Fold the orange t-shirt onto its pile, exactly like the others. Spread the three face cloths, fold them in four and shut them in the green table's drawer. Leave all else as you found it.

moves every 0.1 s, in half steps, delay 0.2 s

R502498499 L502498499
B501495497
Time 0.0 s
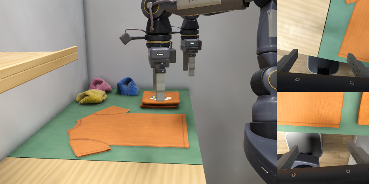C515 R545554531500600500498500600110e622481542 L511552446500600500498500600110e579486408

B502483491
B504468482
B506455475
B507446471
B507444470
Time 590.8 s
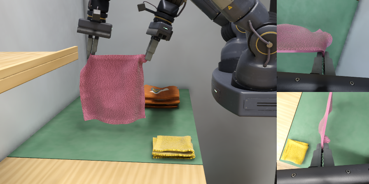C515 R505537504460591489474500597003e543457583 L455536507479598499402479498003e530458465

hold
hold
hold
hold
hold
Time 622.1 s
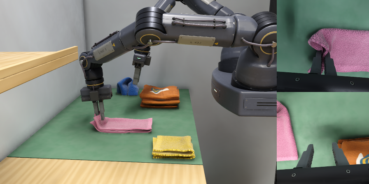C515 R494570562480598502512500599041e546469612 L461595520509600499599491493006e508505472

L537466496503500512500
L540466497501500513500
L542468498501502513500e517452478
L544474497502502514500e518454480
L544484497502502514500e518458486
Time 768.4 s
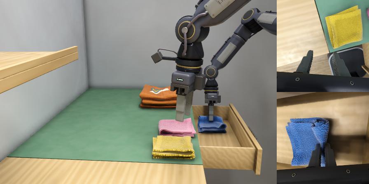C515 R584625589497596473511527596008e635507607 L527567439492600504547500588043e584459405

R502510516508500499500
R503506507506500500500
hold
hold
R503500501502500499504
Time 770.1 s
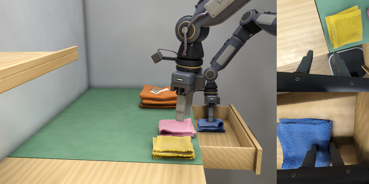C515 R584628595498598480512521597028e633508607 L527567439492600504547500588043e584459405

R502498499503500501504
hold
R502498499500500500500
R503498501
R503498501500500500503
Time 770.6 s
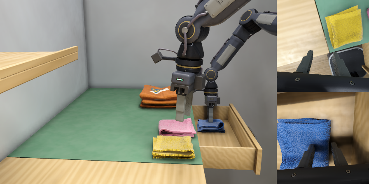C515 R584628595498598481512519597037e633508607 L527567439492600504547500588043e584459405

hold
R501498497502500499500
hold
R502494499
R502492499503500501500
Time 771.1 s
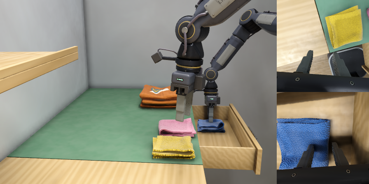C515 R585628595498598481512519597040e633508607 L527567439492600504547500588043e584459405

R500488500
R499486498504500500500
R501486497
R501486497502500499500
R502486499504500498500
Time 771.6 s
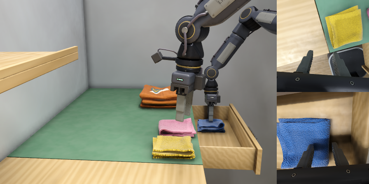C515 R585626595498599484512517598040e632505606 L527567439492600504547500588043e584459405

R501486497
R501488497503500501500
R501490497
R502492499502500499500
R502494499
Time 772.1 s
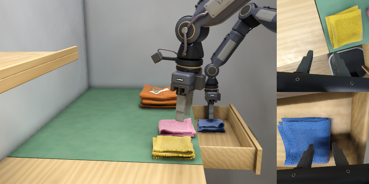C515 R585623595498599486512514598040e631501605 L527567439493600504547500588043e584459405

hold
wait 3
R501498497
R500498496
hold
hold
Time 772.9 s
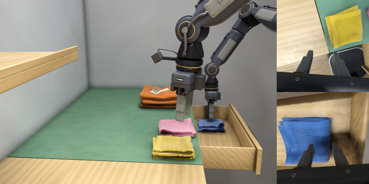C515 R585622595499599486512514598040e630500605 L527567439492600504547500588043e584459405

hold
R501494497 L499502513502508499500
R501488497503502501500 L498504531501514497500
R500484496504504500500 L496506543501520497500
R503482497 L496506549503524497500
R502482495504504498500 L494508554503526497500
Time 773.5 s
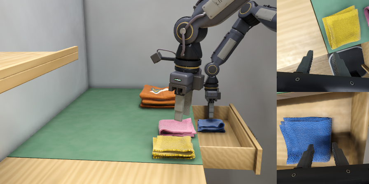C515 R584621594498599487513513598040e630498605 L527568442494600505551499586043e582460406

R502482495504504500500 L494508559503526497500
R500480496504504500500e498482494 L493508563503528497500
R504478494504504498500 L494508565502530495500
R502478495504504498500 L492510561502530495500
R501478493503504501500 L492512561502530495500
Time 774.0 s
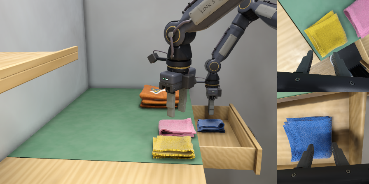C515 R585617593498600491516509598040e629493603 L525570458499600508570495571043e575467412

R501478493503504501500 L494512559503530497500
R504478494502506499500 L495510556503528497500
R502478495500506500500 L495512552502528495500
R501478493500506500500 L495516552500528496503
R503478492500508500500 L496520553500530494500
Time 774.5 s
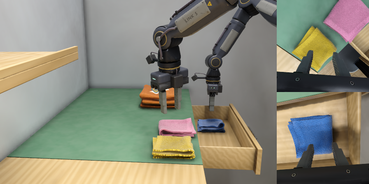C515 R585611592498600493520507598040e628487601 L522573474506599509587490549043e568476421

R503476492500508500500 L494522554500532494500
R503474492500508500500 L493524552500532494500
R503474492500510500500 L495522552500532494500
R505476491500510500500 L496522549498530494500
R505476491500510500500 L495524547498528494500
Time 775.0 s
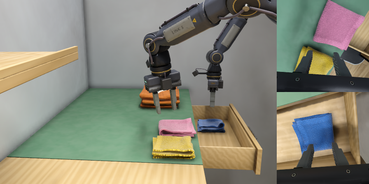C515 R585605591498600493527507596040e629481599 L520579489515599506596484523046e563489435

R504478494500508500500 L496522543498526494500
R504480494500508500497 L497518536498522496500
R504484494500506500497 L499516530500520496500
R502488495500504500500 L499510520501514497500
L501506508
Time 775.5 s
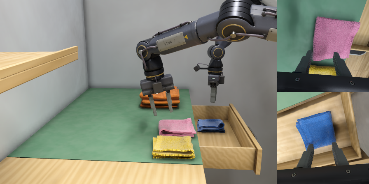C515 R586600589497600494535507593040e631476597 L519585501521598500598479498046e564505452

R501496497 L501500502500502500500
hold
hold
hold
hold
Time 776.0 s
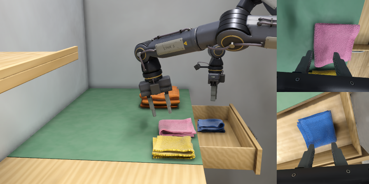C515 R586598589497600494537507593037e631475596 L518587504523597498597477492046e565511458

hold
L503498497
L504498494
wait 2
L503498497
hold
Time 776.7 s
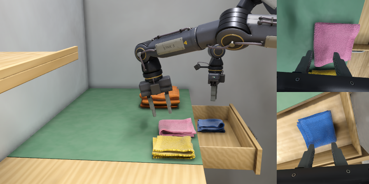C515 R586599589497600493537507593037e631475596 L519586504523597498597477492046e565510457

L503500497
L504510498
L504522498
L502532499499498498500
L501538497
L504540498499498498500
L502538499501500497500
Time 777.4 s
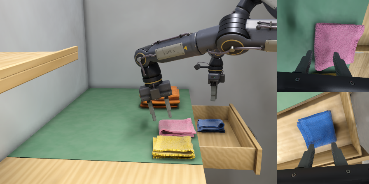C515 R586599589497600493537507593037e631475596 L519592504524597498597476493046e565513459

L504532498501500497500
L506524498
L503512497e515536522
hold
hold
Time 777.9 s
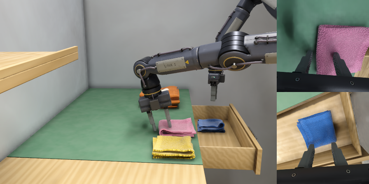C515 R586599589497600494537507593037e631475596 L519601504525597498596475493046e569526464

L505498496
hold
hold
hold
hold
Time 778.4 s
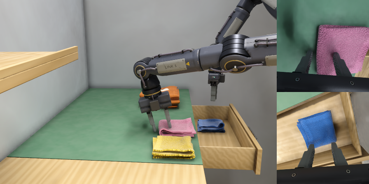C515 R586599589497600493537507593037e631475596 L519601504525597498596475493046e570528465

L506502498
L506502498500500500500
L505502496
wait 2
L505504496
L505504496500500500495
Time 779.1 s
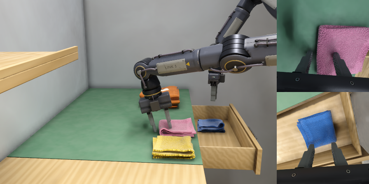C515 R586599589497600493537507593037e631475596 L519601504525597498596475493046e570528465

hold
L507504497500500500490
hold
L509504496499500498487
L507502497
L507502497500500500494
L507502497
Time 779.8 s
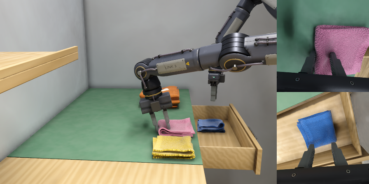C515 R586599589497600493537507593037e631475596 L519602504526597498596474494031e569527464

L507502497501500502494
hold
L505504496500500500495
L506504498500500500500
L506504498501500502494
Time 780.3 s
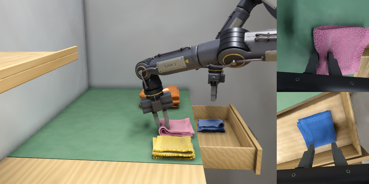C515 R586599589497600493537507593037e631475596 L520601504526597498596474493017e567523461

hold
L506504498500500500494
L507504497
L507504497500500500495
L507504497500500500495
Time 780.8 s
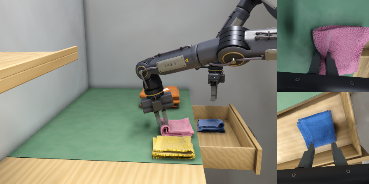C515 R586599589497600493537507593037e631475596 L521601504526597498596474494011e566522460

L507504497500500500495
L507504497
L507502497
hold
L506504498
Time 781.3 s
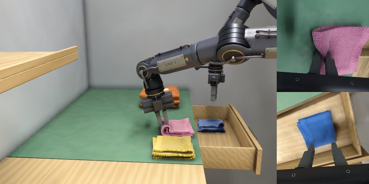C515 R586599589497600493537507593037e631475596 L521601504525597498597475494010e566520459

hold
hold
hold
L506492498
L506482498499502498500
L504472498500502496500
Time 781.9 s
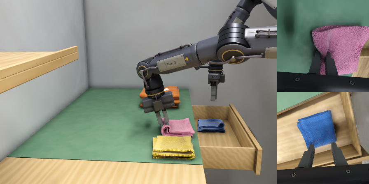C515 R586599589497600493537507593037e631475596 L521601504525597498597475494010e566520459

L502462499500500496500
L504458498500500496500
L504458498500500496500
L506462498500498496500
L506462498500496496500
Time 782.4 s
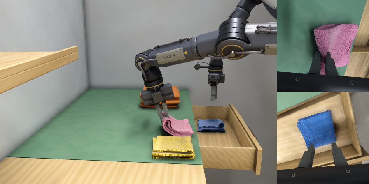C515 R586598589497600493537507593037e631475596 L522593504528596498596471493009e566517459

L508462499500494494500
L513460499500490494500
L518460501500488494500
L518460501500486494500
L520466503501484493500
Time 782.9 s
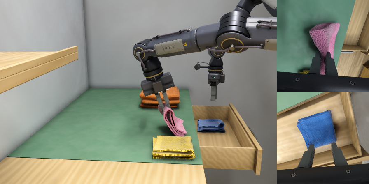C515 R586599589497600493537507593037e631475596 L523583505533595499595467499009e566512459

L521472504501482493500
L522478506501482493500
L525482509501482491500
L531484513503478490500
L537488517503474490500
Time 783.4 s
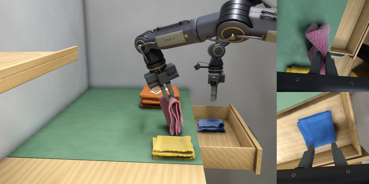C515 R586599589497600493537507593037e631475596 L528575507538592505592462512009e564504454

L543488521504470488500
L547488526504468488500
L549490530504468490500
L550492532504466490500
L550492532504466490500
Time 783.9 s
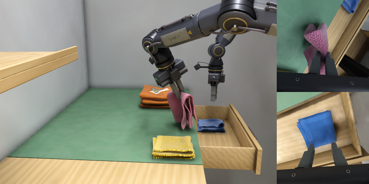C515 R586599589497600493537507593037e631475596 L538573513543588518582453534009e563498447

L548494532503466492500e500484472
L546496533505468496500e500482478
L544498534503470497500
L545500536503470497500
L544502540504470498500
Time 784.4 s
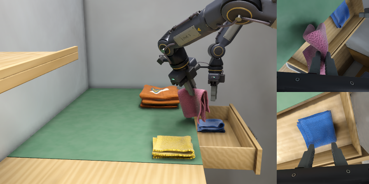C515 R586598589497600493537507593037e631475596 L551572522541585534565447554009e563492440

L545504542502468499500
L545506542502468499500
L545510542504470498500
L543510543504470498500
L539510543502472499500
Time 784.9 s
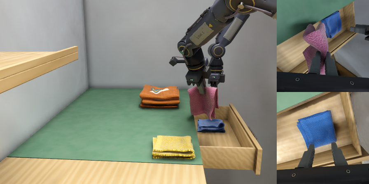C515 R586599589497600493537507593037e631475596 L562573534531583546547445569009e566485442

L538512541502474499500
L535514538501476497500
L531514535501478497500
L526514533502480499500
L523516530502484499500
